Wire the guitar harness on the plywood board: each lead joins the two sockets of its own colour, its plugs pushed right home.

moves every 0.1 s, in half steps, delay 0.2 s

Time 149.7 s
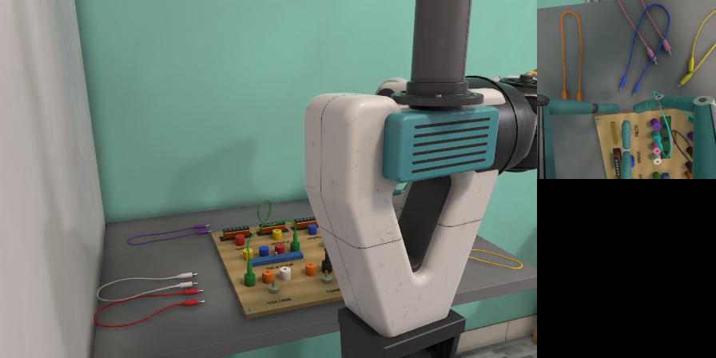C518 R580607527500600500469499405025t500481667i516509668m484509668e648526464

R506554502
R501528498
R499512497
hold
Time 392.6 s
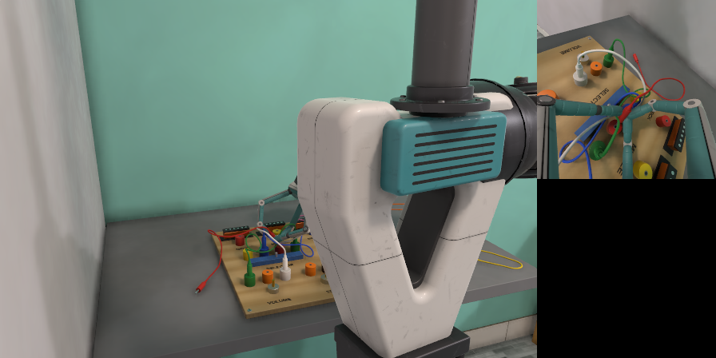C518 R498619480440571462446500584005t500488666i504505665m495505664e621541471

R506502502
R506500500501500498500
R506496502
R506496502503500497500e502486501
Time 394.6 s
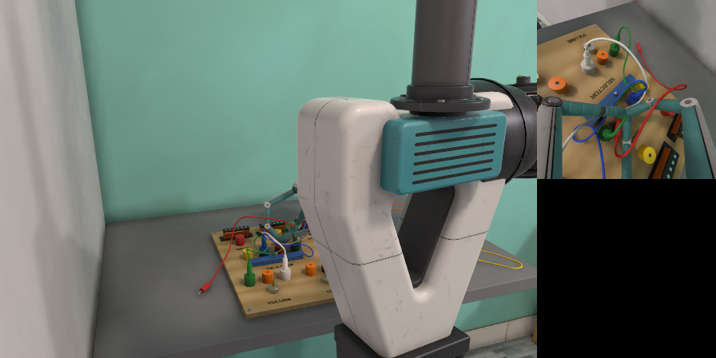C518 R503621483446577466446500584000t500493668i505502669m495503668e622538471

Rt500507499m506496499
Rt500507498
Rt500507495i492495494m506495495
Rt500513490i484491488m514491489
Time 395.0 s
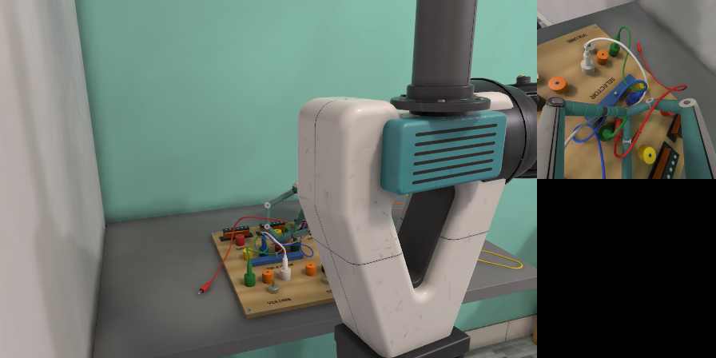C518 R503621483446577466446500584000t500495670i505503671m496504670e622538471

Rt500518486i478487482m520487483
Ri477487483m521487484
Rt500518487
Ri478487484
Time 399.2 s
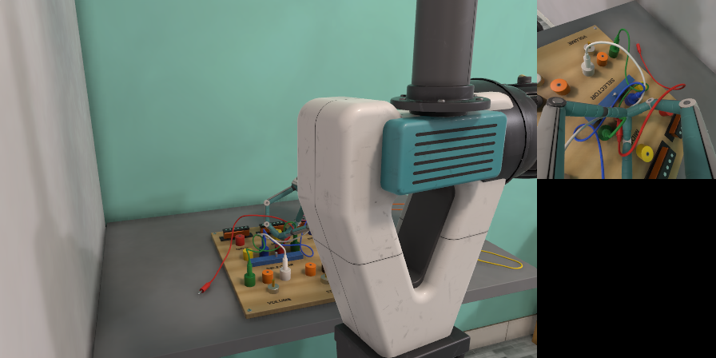C518 R503618483448579467446500584000t500497668i504502669m496503669e622537471

R497458501517500474500
R497460501518500473500
R496464500520500471500
R497466503521500470500e457454515
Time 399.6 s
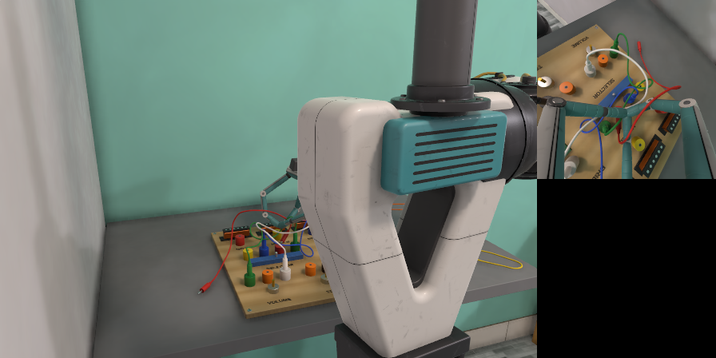C518 R504612484456585472446500584000t500497668i504502669m496503669e619531473

R495466502522500468500
R496466505522500468500
R495468502522500468500
R497468503522500468500
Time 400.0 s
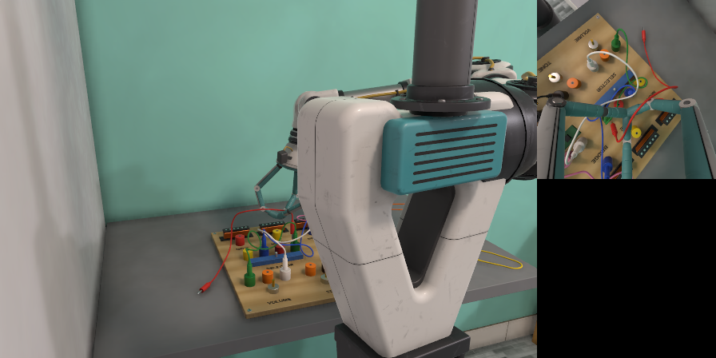C518 R504607486474595484446500584000t500497668i504502669m496503669e612524475

R497470503519500469500
R497474503517500474500
R497480501513500479500
R498486499510500487500
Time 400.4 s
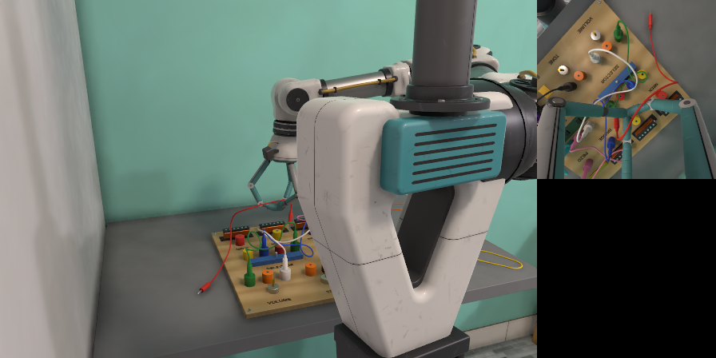C518 R505603487490599494446500584000t500497668i504502669m496503669e602517478

hold
hold
hold
hold
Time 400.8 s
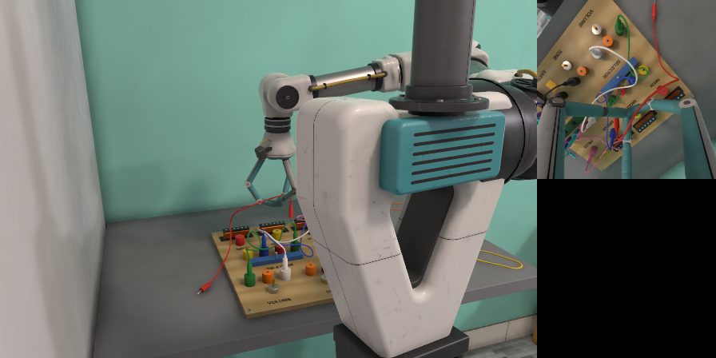C518 R505600488500600500446500584000t500497668i504502669m496503669e596513478

hold
hold
R501498498
hold
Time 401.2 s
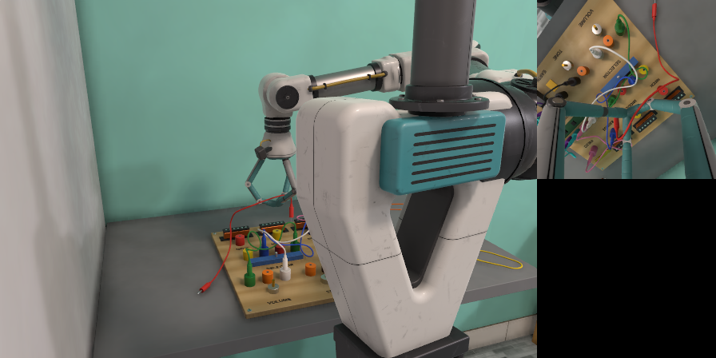C518 R505600488500600500446500584000t500497668i504502669m496503669e595513478

hold
hold
hold
hold
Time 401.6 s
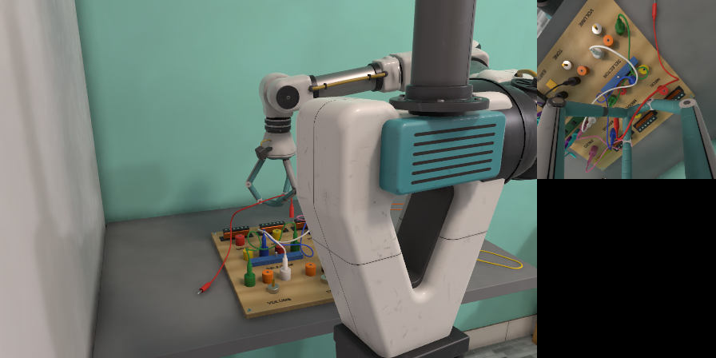C518 R505600488500600500446500584000t500497668i504502669m496503669e596513478

hold
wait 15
R492498499
R480500503
R460502508
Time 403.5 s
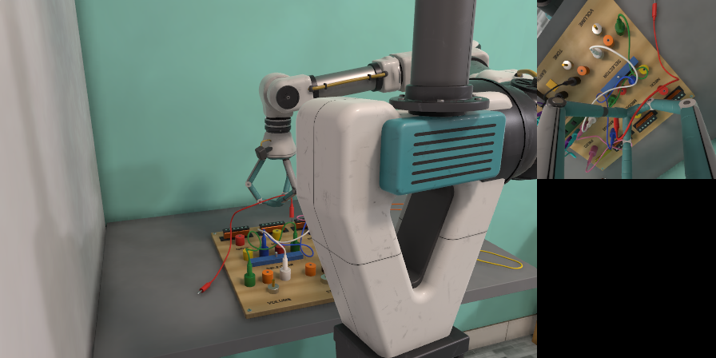C518 R505600488500600500446500584000t500497668i504502669m496503669e596513478

R442504511e444500505
R428504512501502498500
R423504510
R422508505
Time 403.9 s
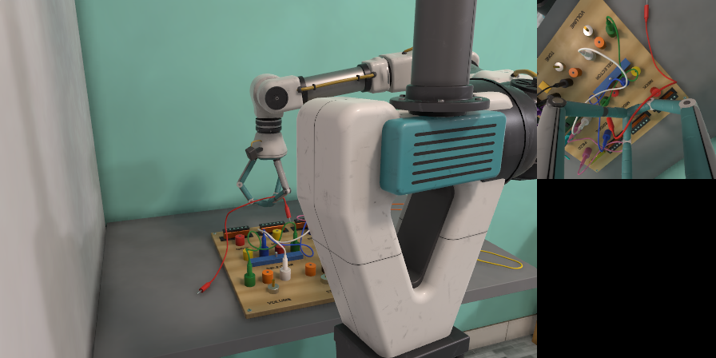C518 R500601490500600500446500584000t500497668i504502669m496503669e590514479

R425510500502502501500
R424512495
R426514492501502503500
R425516489499502502500e426510492
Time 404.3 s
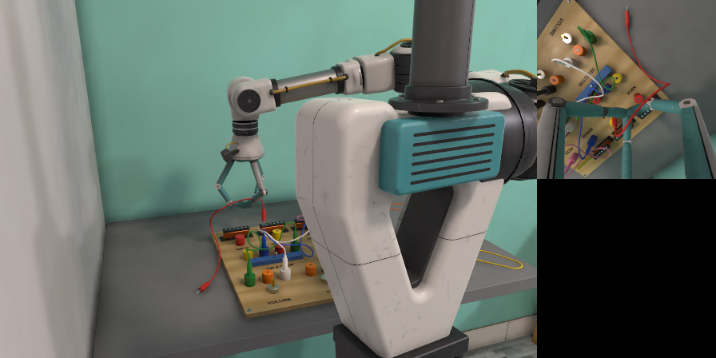C518 R486603492501600500447500585000t500497668i504502669m496503669e577514479

R425516487500504500500e429512489
R426516485e424514486
R427518483502504501500e426520485
R426520485e429518482
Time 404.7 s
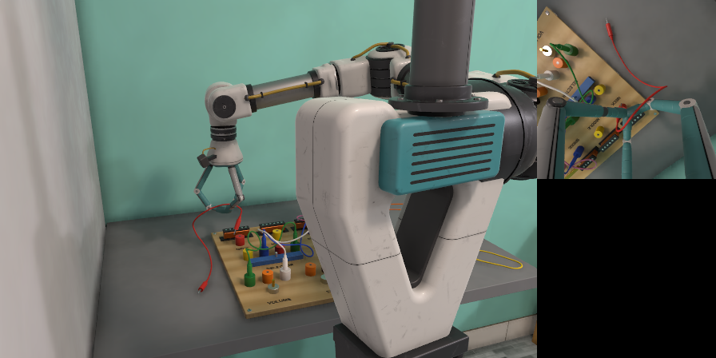C518 R473606490500600500449501586000t500497668i504502669m496503669e564516478

R426520485501504503500e430522481
R427522483
R429524484500504500500
R431528485502504501500
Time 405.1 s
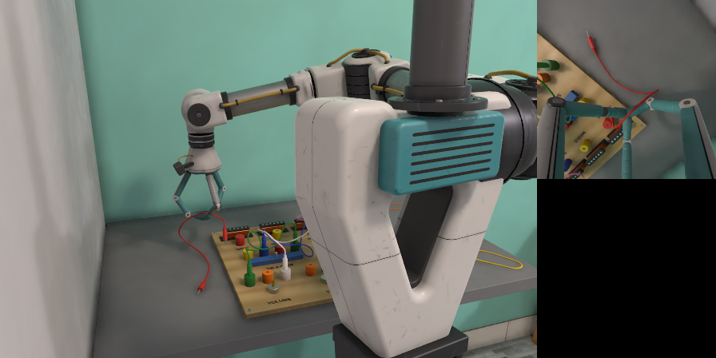C518 R461610488500600500450500587000t500497668i504502669m496503669e552519475

R432532486502506501500
R435538485502508501500
R440540484502508501500
R442540483500508500500
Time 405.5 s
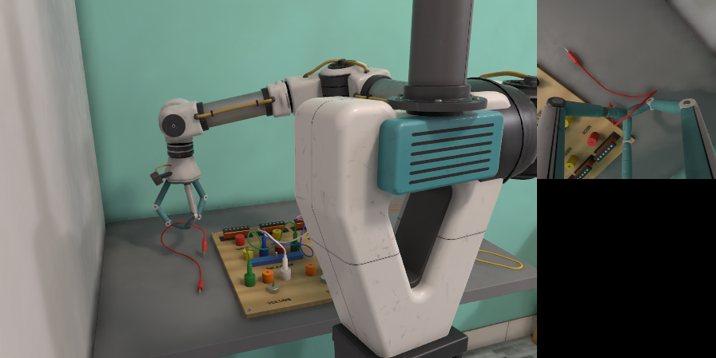C518 R449615486500600500453500588000t500497668i504502669m496503669e539524471

R447534483500508500500
R453526483e447520461
R461516484502506501500e457514468
R472510489
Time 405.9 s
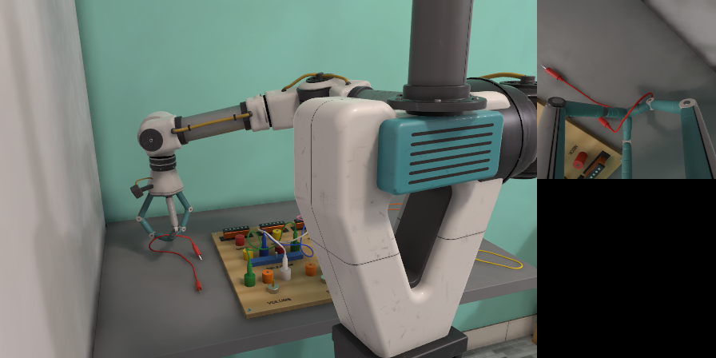C518 R439622484501600499457501590000t500497668i504502669m496503669e528530465

R480506492
hold
hold
hold
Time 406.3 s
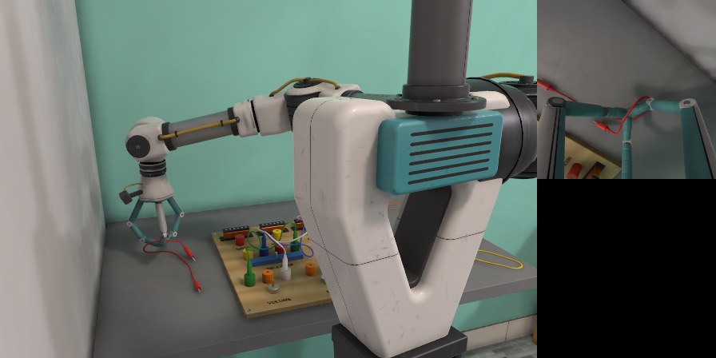C518 R434624483500600500459500591000t500497668i504502669m496503669e522532460

hold
hold
Rt500517488m520487485
Rt500507500i487493497m511492498
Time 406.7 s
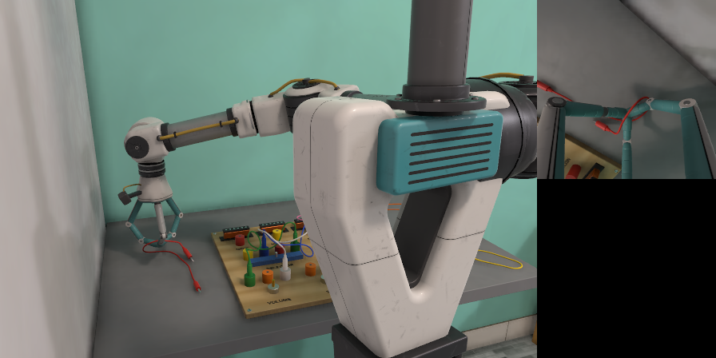C518 R434624483500600500459500591000t500497668i504502669m496503669e522532460

Rt500486515i508505514m489505516
Rt500468523i522513519m476513520
Rt500470517i529517518m476514515
Rt500479509i523513511m479512510
hold
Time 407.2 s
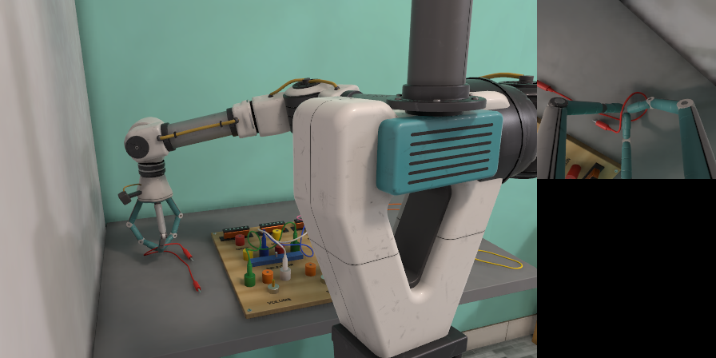C518 R434624483500600500459500591019t500481684i512507682m486508684e522532460

hold
Rt500499500
hold
hold
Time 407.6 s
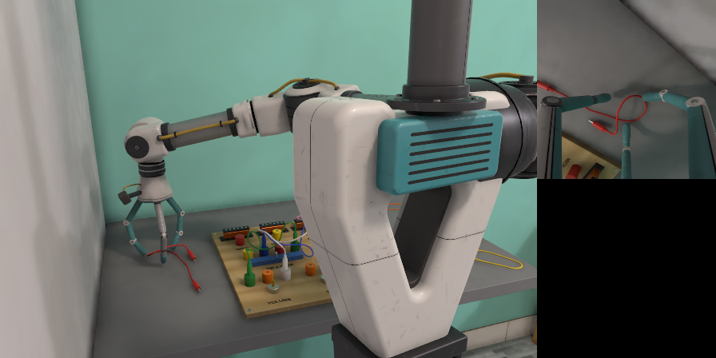C518 R434624483500600500459500591066t500461693i534520693m466520693e522532460

hold
hold
hold
hold
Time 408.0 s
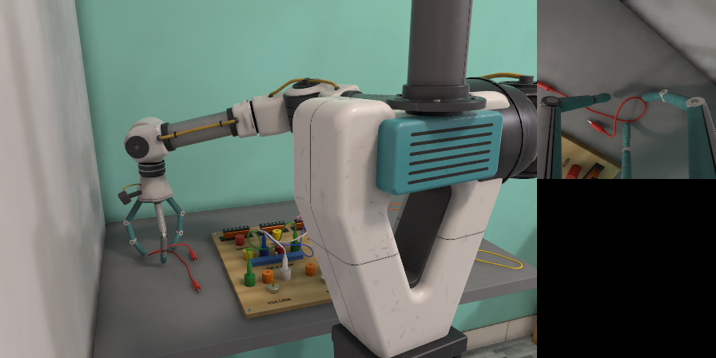C518 R434624483500600500459500591067t500460693i535520693m466520694e522532460

hold
hold
hold
hold
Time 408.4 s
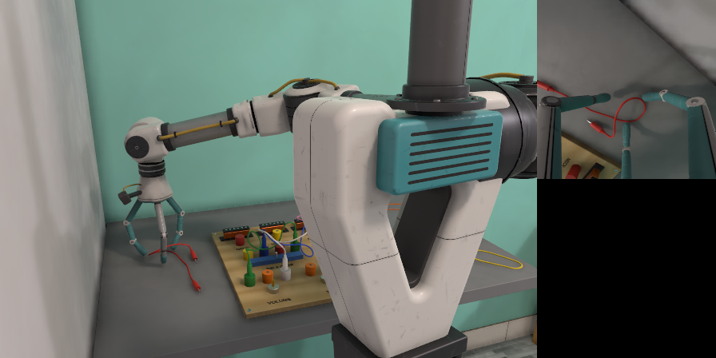C518 R434624483500600500459500591067t500460693i535520693m466520694e522532460

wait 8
R500490496
R501482496
R501466496
R504454495
R507446492
R515444491
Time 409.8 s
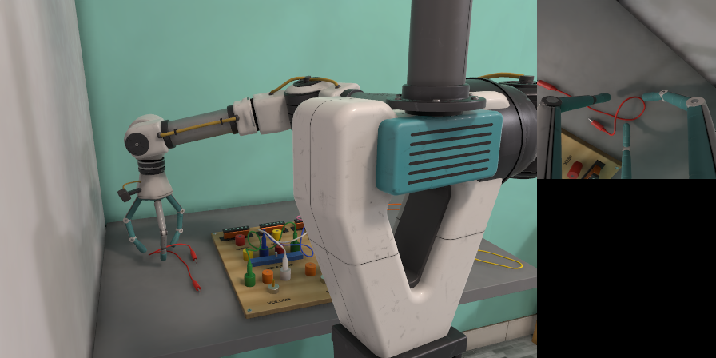C518 R434622483500600500459500591067t500460693i535520693m466520694e522531460

R520446487e527464518
R526448484e531462519
R528448483
R528450483
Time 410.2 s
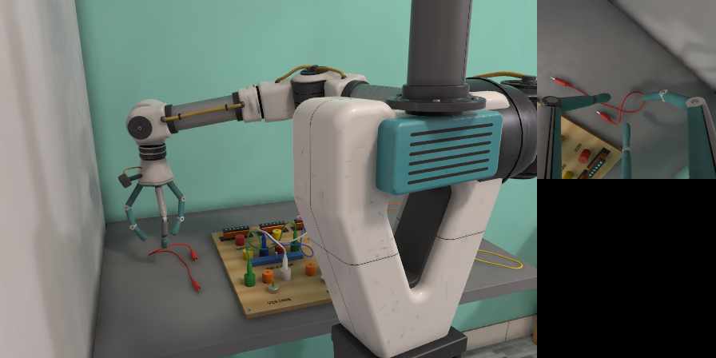C518 R436613481500600500459500591067t500460693i535520693m466520694e526526463

R526454483
R524460484
R518470488
R513478490
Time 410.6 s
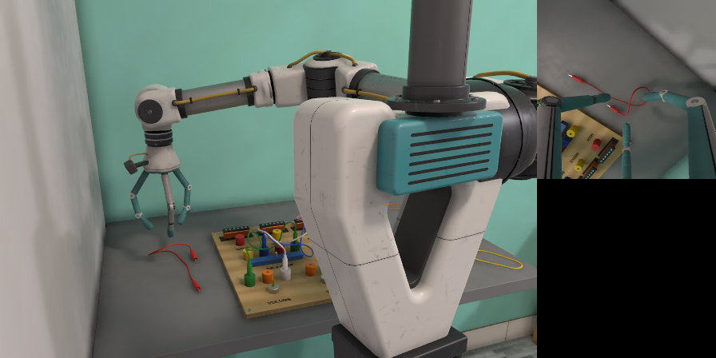C518 R441605479500600500459500591067t500460693i535520693m466520694e532519466

R507488494
hold
hold
hold
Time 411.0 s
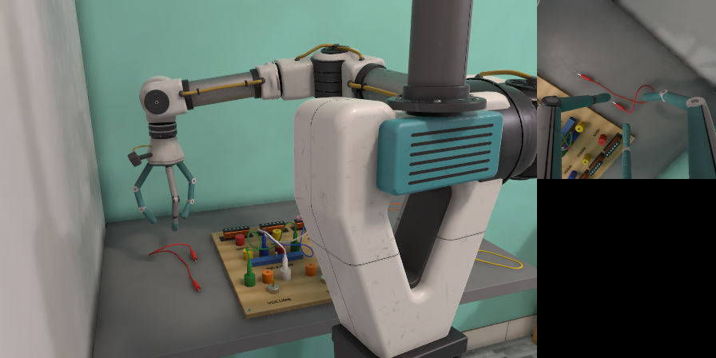C518 R443601478500600500459500591067t500460693i535520693m466520694e535517468

R501498492500492500500t500503493i498499493m502499493
R505498487500482500500t500508478i493496478m507496478
R513500477500462500500t500511477i490494476m510494476
R519500469500444500500t500511484i491495483m509495483e518496509
R522500461500432500500t500510495i492495494m508495494
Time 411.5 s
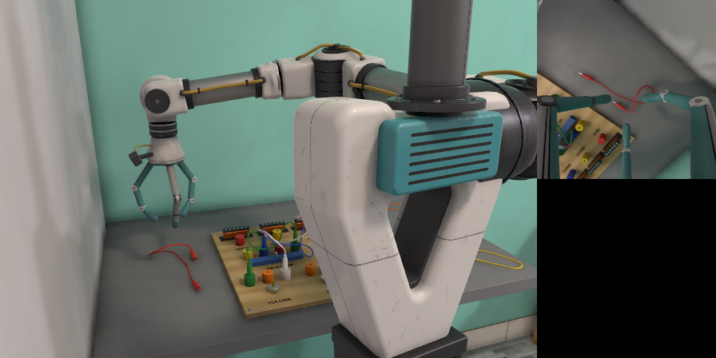C518 R444600477500600500455500590057t500465683i530517684m470517684e535517468

R523500460500428500500
R525500458500426500500t500505500i496497500m505497500
R525502460500426500500t500502499i498499499m503499499
R525502460500426500500t500507496i492496496m508496496
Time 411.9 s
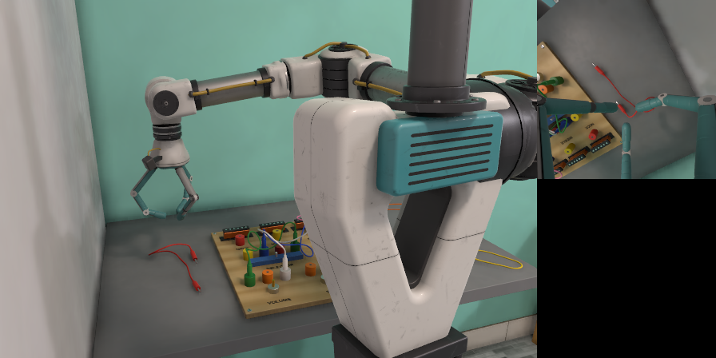C518 R447601472500600500427500569031t500478668i519511667m481511668e539516470

R524502458501426498500t500502499i498499499m502499499e519500507
R524502458501426498500t500504498i495497498m505497498e517500507
R523504460501426498500t500497502i503502502m496502502e515500506
R523508460498426499500e512510507
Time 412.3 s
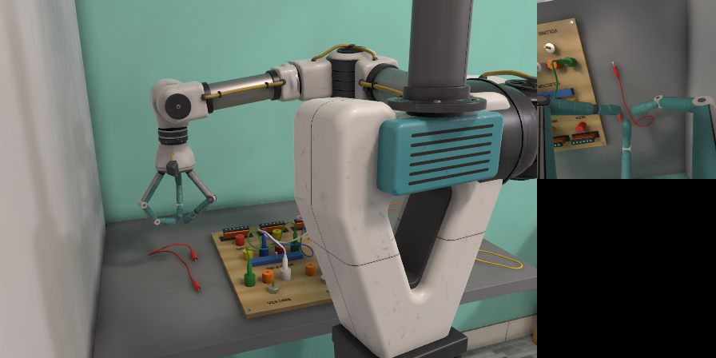C518 R451601465499600500405499531018t500484665i513508665m487508665e543517472

R523514460498426499500t500497502i503502502m496502502e512512507
R525524460498428499500e514518508
R524540462500434500500e512522507
R516562470500450500500
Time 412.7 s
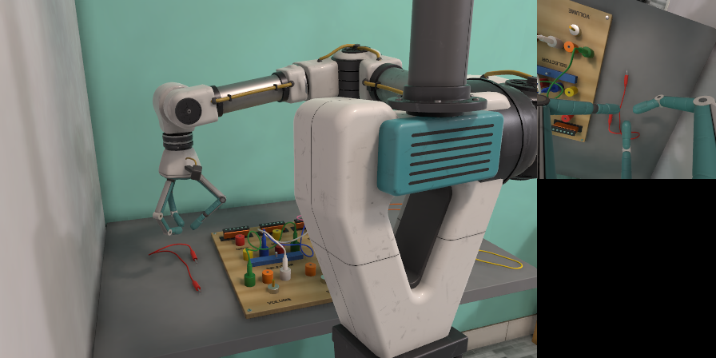C518 R455603459500600500401500488024t500482667i516509667m484509667e546518473

R510580480500468500500
R504574491500484500500
R500556494
R499528497
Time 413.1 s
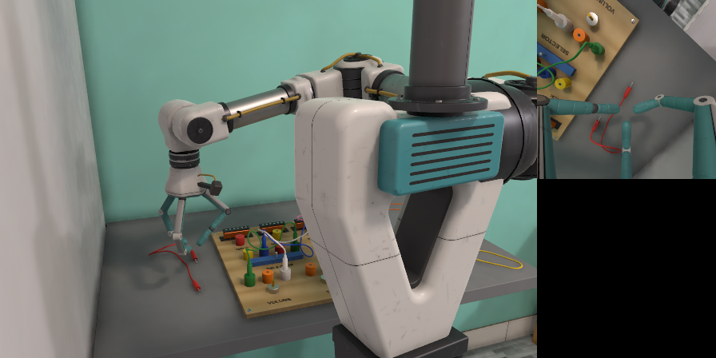C518 R459612454500600500410500457025t500481667i516509667m484509667e547522474

R499512497
hold
hold
hold
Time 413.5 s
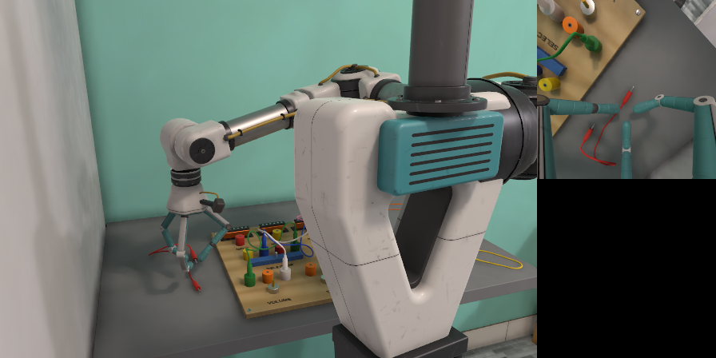C518 R459619453500600500411500454025t500481667i516509667m484509667e546527474

R501510492
R504526489
R506546485501498498500
R506556485
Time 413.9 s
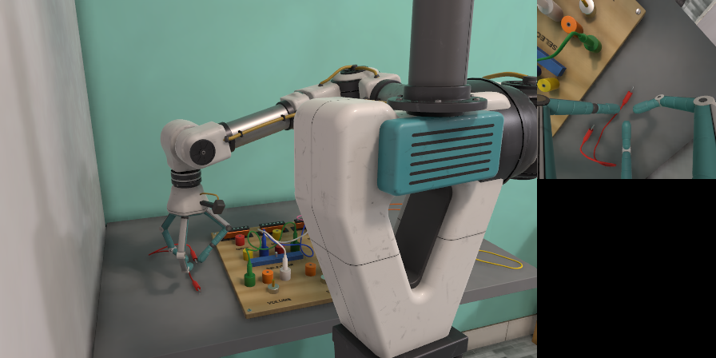C518 R459620453500600500411500455025t500481667i516509667m484509667e547527474

R503556488
R501550492e497526497
R500536496
R501524498
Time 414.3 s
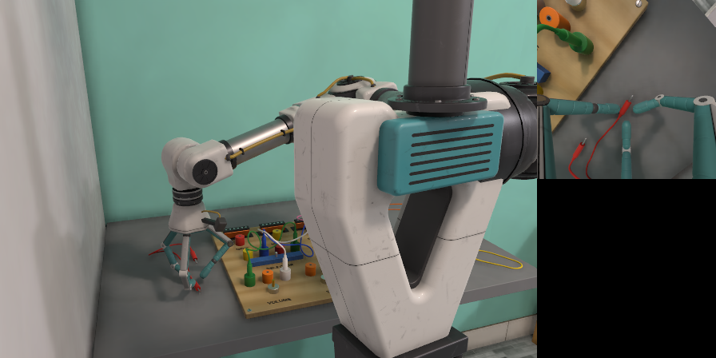C518 R460628451501600500411500454025t500481667i516509667m484509667e546532474

hold
hold
R499502497
Rt500499501
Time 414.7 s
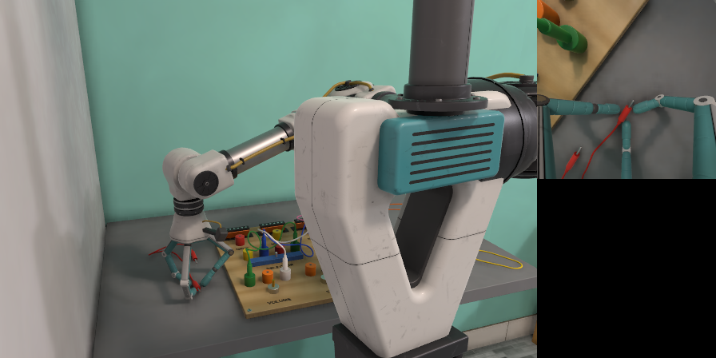C518 R460634451500600500411500454024t500482667i516509667m484509667e545535473

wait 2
Rt500504501i496498500m504498500
R499500497
Rt500504501i496498500m504498500
Rt500504501i496497500m504498500
Rt500499500i496497500m504497500
